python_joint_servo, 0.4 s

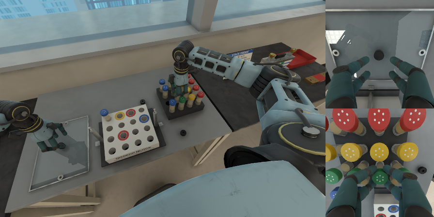R joints 63 58 -66 94 -104 91 40, 499 -316 118, 0 -1 -100, -99 13 0, 12, tips 18 -14 131, 19 15 131, -19 15 131, -19 -14 131. L joints 94 46 -117 84 -84 66 28, 523 270 68, 0 0 -100, 99 -15 0, 43, tips 19 29 131, 19 -30 131, -19 -30 131, -19 30 131. Torso joints 738. Base. Camera 120 -33 609, 53 -27 -81, -45 -89 0
right.servo_j([1.096, 1.012, -1.155, 1.635, -1.823, 1.590, 0.697])
right.gripper.move(0.012)
right.move_thumb(0.018, -0.014, 0.131)
right.move_index(0.019, 0.015, 0.131)
right.move_middle(-0.019, 0.015, 0.131)
right.move_ring(-0.019, -0.014, 0.131)
left.servo_j([1.647, 0.799, -2.048, 1.473, -1.470, 1.152, 0.495])
left.gripper.move(0.043)
left.move_thumb(0.019, 0.029, 0.131)
left.move_index(0.019, -0.030, 0.131)
left.move_middle(-0.019, -0.030, 0.131)
left.move_ring(-0.019, 0.030, 0.131)
torso.move(0.738)
base.move(0.000, 0.000, 0.000)

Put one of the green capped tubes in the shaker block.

right.servo_j([1.195, 1.014, -1.102, 1.676, -1.760, 1.733, 0.728])
right.gripper.move(0.000)
right.move_thumb(0.019, 0.000, 0.126)
right.move_index(0.019, -0.005, 0.122)
right.move_middle(-0.019, -0.005, 0.122)
right.move_ring(-0.019, 0.006, 0.122)
left.servo_j([1.647, 0.800, -2.048, 1.475, -1.470, 1.152, 0.495])
left.move_thumb(0.019, 0.030, 0.131)
left.move_ring(-0.019, 0.029, 0.132)
